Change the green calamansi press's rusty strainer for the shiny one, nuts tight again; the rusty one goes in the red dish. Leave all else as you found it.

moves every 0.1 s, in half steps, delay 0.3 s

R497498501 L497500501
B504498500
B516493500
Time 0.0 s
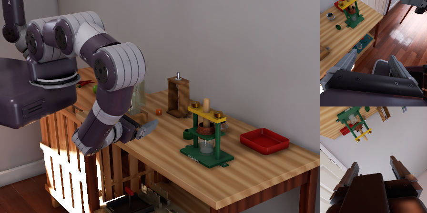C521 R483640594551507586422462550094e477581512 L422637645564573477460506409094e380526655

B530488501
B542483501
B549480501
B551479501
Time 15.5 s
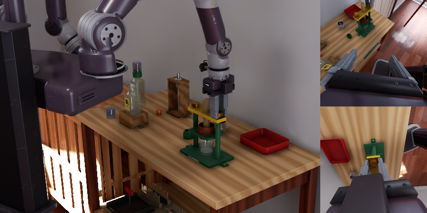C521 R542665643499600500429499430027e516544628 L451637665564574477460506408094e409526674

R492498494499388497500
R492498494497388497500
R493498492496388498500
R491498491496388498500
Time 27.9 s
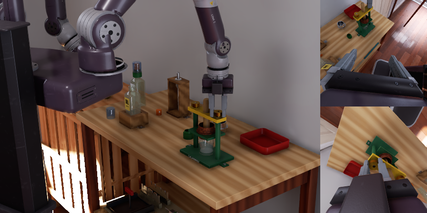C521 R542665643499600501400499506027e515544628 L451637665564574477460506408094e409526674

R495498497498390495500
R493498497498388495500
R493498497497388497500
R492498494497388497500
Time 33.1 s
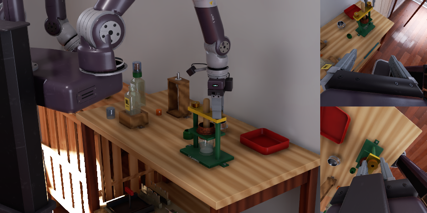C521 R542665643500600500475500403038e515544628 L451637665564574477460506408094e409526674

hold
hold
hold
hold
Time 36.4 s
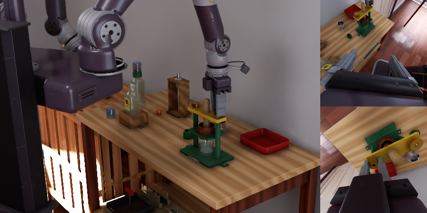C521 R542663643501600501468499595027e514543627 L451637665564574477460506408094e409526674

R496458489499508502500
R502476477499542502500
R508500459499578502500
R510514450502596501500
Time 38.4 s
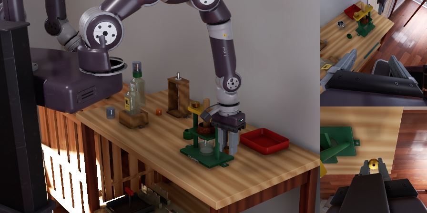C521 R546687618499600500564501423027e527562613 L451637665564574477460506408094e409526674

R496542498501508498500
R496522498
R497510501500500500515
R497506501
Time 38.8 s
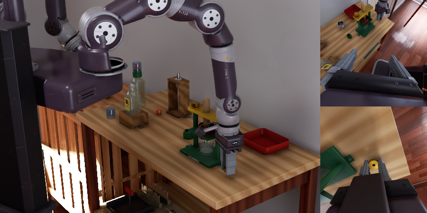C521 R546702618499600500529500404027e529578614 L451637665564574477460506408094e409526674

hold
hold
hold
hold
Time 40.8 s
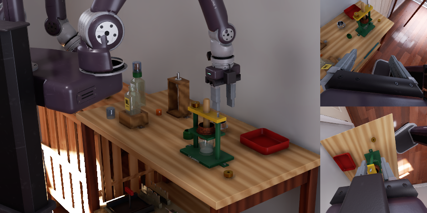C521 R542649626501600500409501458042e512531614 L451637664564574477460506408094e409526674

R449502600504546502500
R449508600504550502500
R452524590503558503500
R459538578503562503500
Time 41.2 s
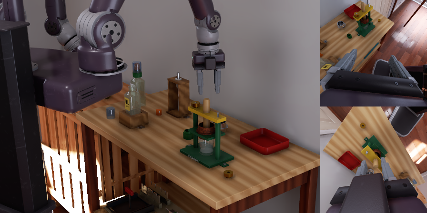C521 R535646644500600499400500492042e504528624 L451637665564574477460506408094e409526674

R476538548502550501500
R487532523502536501500
R493518506502518501500
hold
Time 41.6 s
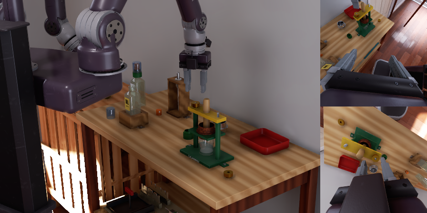C521 R525652665500600499407500538042e500534637 L451637665564574477460506408094e409526674

R498500499503500499500
R498498499
hold
R498500499
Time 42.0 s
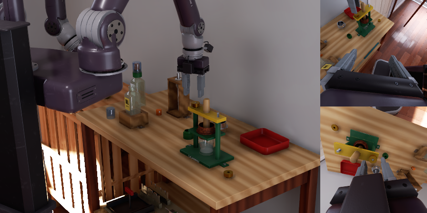C521 R524655666500600500413500548042e500538640 L451637665564574477460506408094e409526674

R504508500
R508516502500502500500
R506528501
R502538501
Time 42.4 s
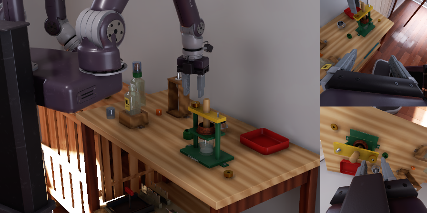C521 R525656666500600500412500548042e500538640 L451637665564574477460506408094e409526674

R500534500
R498522499
R498512499
R498506499
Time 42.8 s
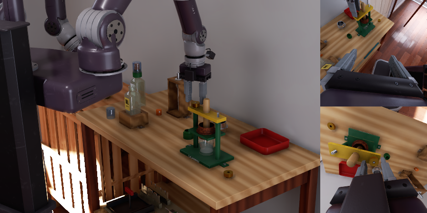C521 R526663667500600500413500549042e502543642 L451637665564574477460506408094e409526674

hold
hold
R498498499500500500460
R498498499500500500460
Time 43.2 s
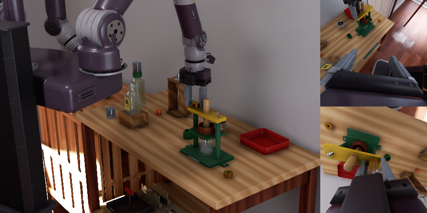C521 R526666667500600500413500549042e503546643 L451637665564574477460506408094e409526674

R499498497500500500472
hold
hold
hold
hold
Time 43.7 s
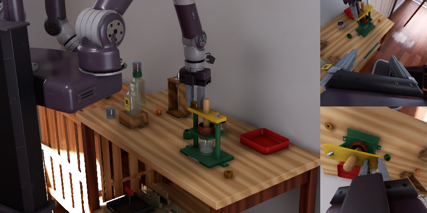C521 R526666667500600500413500549027e503546643 L451637665564573477460506408094e409526674

R499498497499454497500
R499498497499408497500
R499498497499390497500
R499498497498388495500
R499498497498388495500
R499498497500390496500
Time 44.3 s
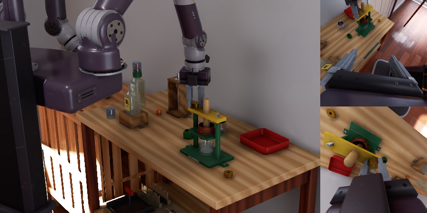C521 R526666667499600500402499518027e503546643 L451637665564574477460506408094e409526674

R499498497500390496500
R499498497500390496500
R499498497500388496500
R499498497500390496500
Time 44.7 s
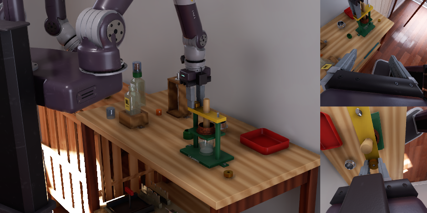C521 R526666667499600500421499438027e503546643 L451637665564574477460506408094e409526674

R499498497499390497500
R499498497499390497500
R499498497499388497500
R499498497498390495500
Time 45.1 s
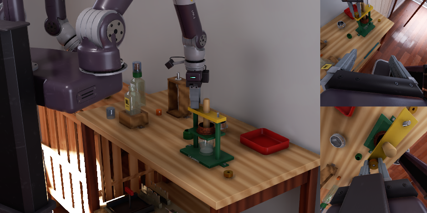C521 R526666667500600500492500400027e503546643 L451637665564574477460506408094e409526674

R499498497498388495500
R499498497498388495500
R499498497498388495500
R499498497498388495500
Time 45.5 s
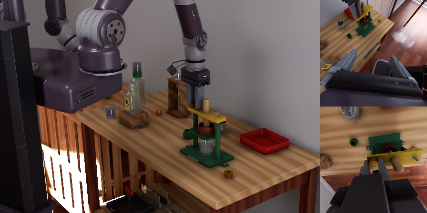C521 R526666667499600500568501427027e503546643 L451637665564574477460506408094e409526674

R499498497498388495500
R499498497498388495500
R499498497499386493500
R499498497501390494500
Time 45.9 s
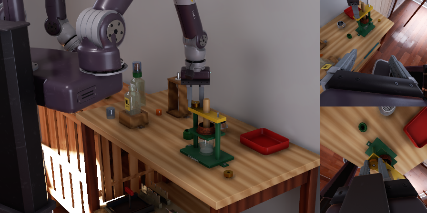C521 R526666667498600500600502502027e503546643 L451637665564574477460506408094e409526674

R499498497500390496500
R499498497500390496500
R499498497500390496500
R499498497500390496500
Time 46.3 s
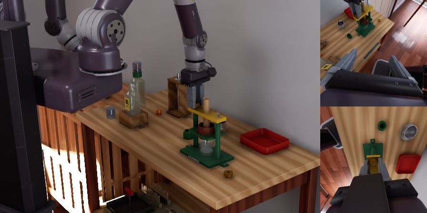C521 R526665667499600500565501576027e503546643 L451637665564574477460506408094e409526674

R499498497500390496500
R499498497500396496500
R499498497500436496500
R499498497501476498500
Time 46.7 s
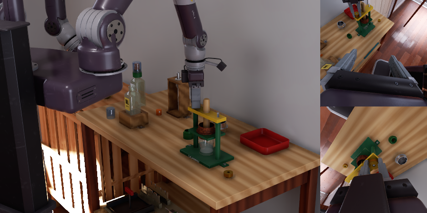C521 R526665667499600500488500599027e503546643 L451637665564574477460506408094e409526674

hold
hold
R499498497500548500511
R499498497502594501500
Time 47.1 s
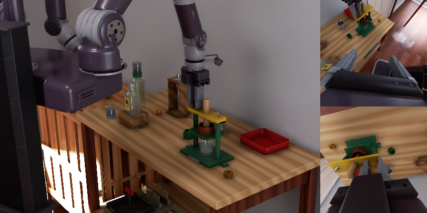C521 R526665667500600500442500582027e503546643 L451637665564574477460506408094e409526674

R498498499502612501500
R500498500501612503500
R500498500501610503500
R498498499502610501500
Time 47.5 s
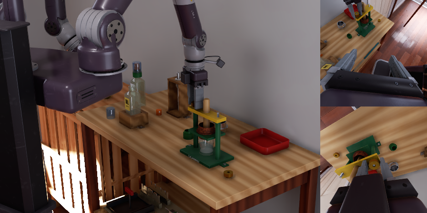C521 R526665667500600500472500596038e503546643 L451637665564574477460506408094e409526674

R496498498502610501500
R498498499503612503500
R498498499503612503500
R498498499501612503500
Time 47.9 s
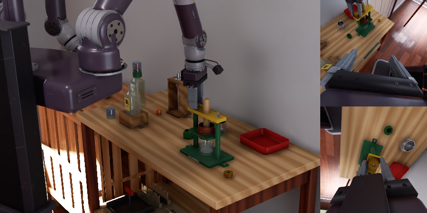C521 R526665667500600500543500590038e503546643 L451637665564574477460506408094e409526674

R498498499501610503500
R498498499501610503500
R499500497501610503500
R498500499502610501500
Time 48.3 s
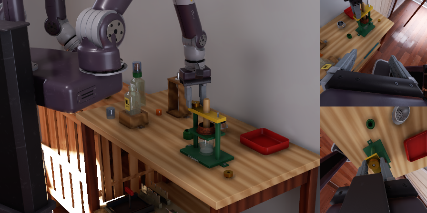C521 R526665667500600500598500518038e503546643 L451637665564574477460506408094e409526674

R498498499502610501500
R498496499501612503500
R498498499503612503500
R498498499503612503500
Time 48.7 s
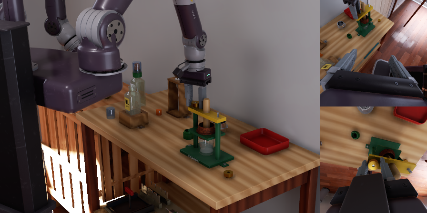C521 R526666667500600500580500440038e503546643 L451637665564574477460506408094e409526674

R497498497501610503500
R499498497502612501500
R498498499502610501500
R498498499501612503500
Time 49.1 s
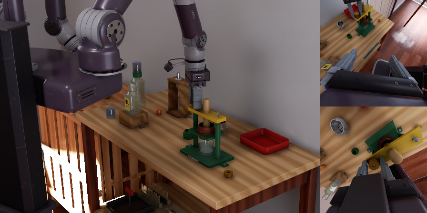C521 R526666667500600500508500400038e503546643 L451637665564574477460506408094e409526674

R498498499501610503500
R498498499502610501500
R498498499504612502500
R496498498504612502500
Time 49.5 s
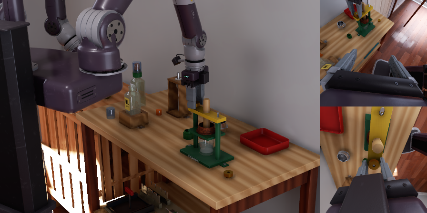C521 R526665667500600500432500427038e503546643 L451637665564574477460506408094e409526674

R499498497501610503500
R498498499501604503500
R498498499502566501500
hold
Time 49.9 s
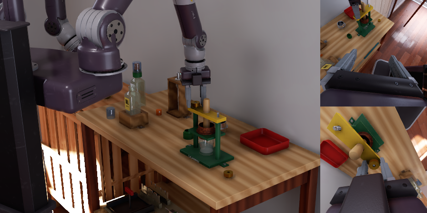C521 R526665667500600500400500502038e503546643 L451637665564574477460506408094e409526674

hold
hold
R498498499498454499462
R498498499499408497500
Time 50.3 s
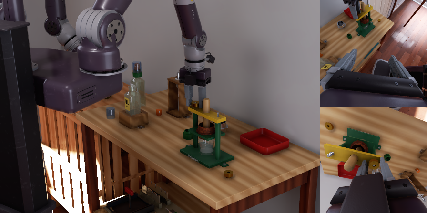C521 R526665667500600500413500549038e503546643 L451637665564574477460506408094e409526674

R499498497499388497500
R499498497497390497500
R499498497497388497500
R499498497499388497500
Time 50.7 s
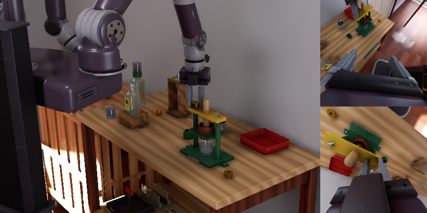C521 R526665667500600500404500528029e503546643 L451637665564574477460506408094e409526674

R499498497500390496500
R499498497500388496500
R498498499500390496500
R498498499500390496500
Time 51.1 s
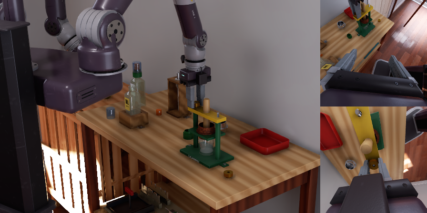C521 R526665667499600500421499439028e503546643 L451637665564574477460506408094e409526674

R498498499500390496500
R499498497499388497500
R499498497499388497500
R499498497499390497500
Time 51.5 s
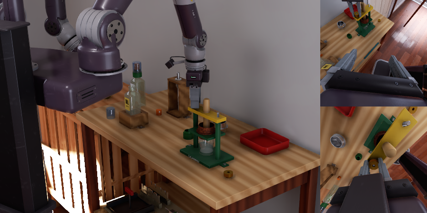C521 R526665667500600500492500400028e503546643 L451637665564574477460506408094e409526674

R499498497497390497500
R499498497497390497500
R499498497499388497500
R499498497499388497500
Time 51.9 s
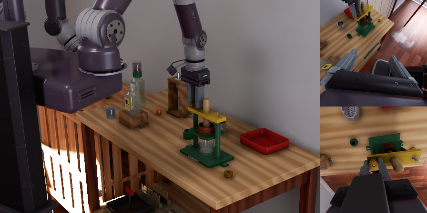C521 R526665667500600500569501428028e503546642 L451637665564573477460506408094e409526674

R499498497498388495500
R499498497498388495500
R499498497498390495500
R499498497500390496500
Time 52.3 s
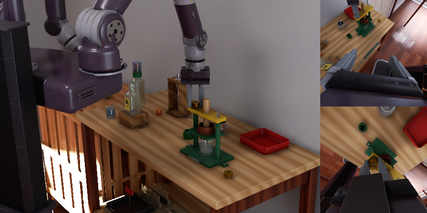C521 R526665667499600500600501502027e503546642 L451637665564574477460506408094e409526674

R499498497501388494500
R501498498501390494500
R501498498500390496500
R501498498500390496500
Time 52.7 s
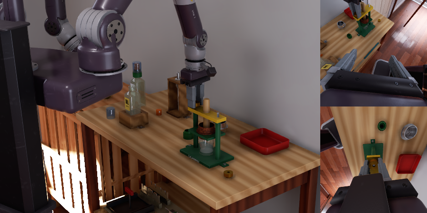C521 R526665667499600499573501568027e503546643 L451637665564574477460506408094e409526674

R501498498500388496500
R501498498500398496500
R501498498500436496500
R501498498501476498500
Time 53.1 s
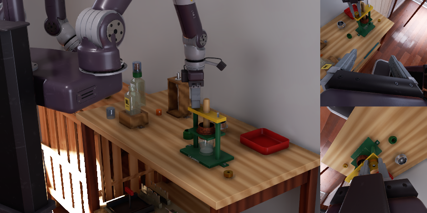C521 R526665667499600499488500599027e503546643 L450637665564573477460506408094e409526674

hold
hold
R501498498500548500511
R501498498502594501500
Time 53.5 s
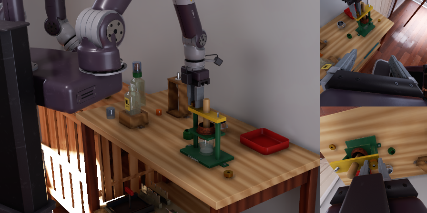C521 R526665667499600500442500581027e503546642 L450637665564573477460506408094e409526674

R501498498502610501500
R496500498501610503500
R496498498501612503500
R498498499502612501500
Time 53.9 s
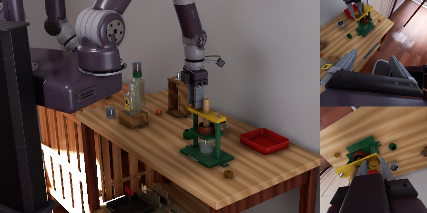C521 R526665667500600500472500596038e503546642 L450637665564573477460506408094e409526674

R498498499502612501500
R496498498501612503500
R498498499501610503500
R498498499501612503500
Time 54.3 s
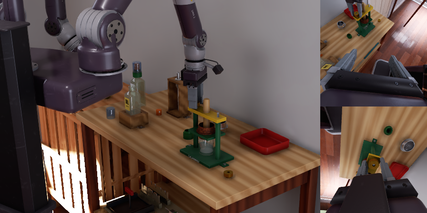C521 R526665667500600500552500585038e503546642 L451637665564574477460506408094e409526674

R498498499503610503500
R499498497503612503500
R499498497501610503500
R498498499501610503500
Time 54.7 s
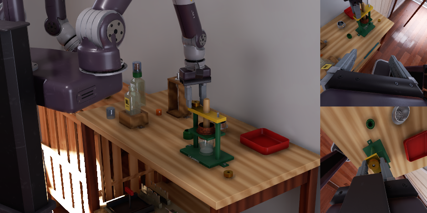C521 R526665667500600500598500518038e503546643 L451637665564574477460506408094e409526674

R498498499502612501500
R496498498502610501500
R496498498501610503500
R498498499503610503500
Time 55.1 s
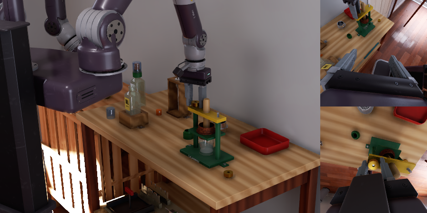C521 R526665667500600500585500448038e503546642 L451637665564574477460506408094e409526674

R500498500503610503500
R499498497501612503500
R499498497501612503500
R498498499502610501500
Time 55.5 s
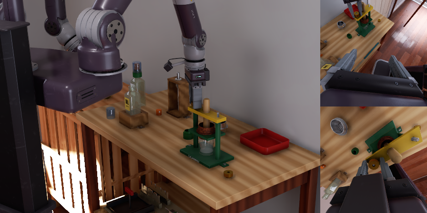C521 R526665667500600500509500400038e503546643 L451637665564574477460506408094e409526674

R498498499502610501500
R496498498501610503500
R498498499501610503500
R498498499502612501500
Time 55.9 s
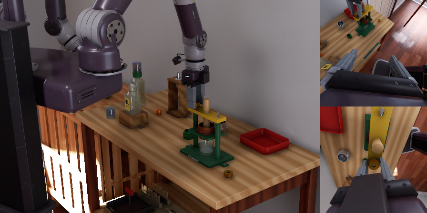C521 R526665667500600500439500421038e503546643 L451637665564574477460506408094e409526674

R498500499502612501500
R498498499502602501500
R498498499502564501500
hold
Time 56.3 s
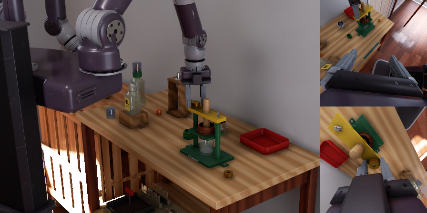C521 R526665667500600500400500491038e503546643 L451637665564574477460506408094e409526674

hold
R499498497500500500500
R499498497500492500462
R498498499498454499500
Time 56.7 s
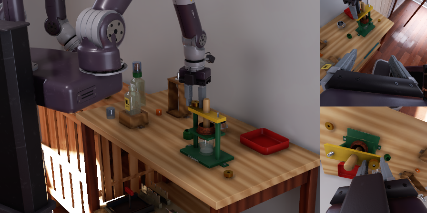C521 R526665667500600500413500549038e503546643 L451637665564574477460506408094e409526674

R498498499499412497500
R498498499499392497500
R499498497499390497500
R499498497499390497500
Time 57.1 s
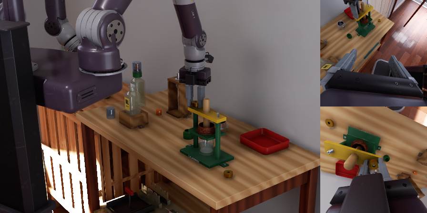C521 R526665667500600500407500537028e503546643 L451637665564574477460506408094e409526674

R499498497498386495500
R498498499498390495500
R498498499500388496500
R498498499499388497500
